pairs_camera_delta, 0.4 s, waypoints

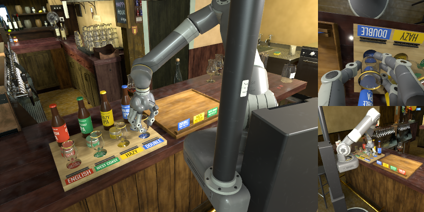R -76 90 1003, -2 85 52, -79 30 -53, 50, tips 0 -38 176, 30 16 178, 0 35 178, -30 17 178. Base. Camera 622, -4 -89 -46

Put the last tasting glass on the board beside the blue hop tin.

position x=+0 y=+0 z=+0 grip=+11 thumb thumb_x=+0 thumb_y=-8 thumb_z=+0 index index_x=+0 index_y=+9 index_z=+0 middle middle_x=+0 middle_y=+7 middle_z=+0 ring ring_x=+0 ring_y=+10 ring_z=+0 | base forward=+0 left=+0 turn_left=+0.0
